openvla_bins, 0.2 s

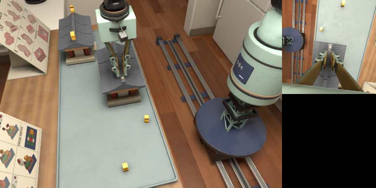R -79 -96 836, 1 65 76, -97 17 -14, 15. Camera 771, 0 -65 -76

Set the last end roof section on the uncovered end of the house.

128 130 130 128 128 128 13
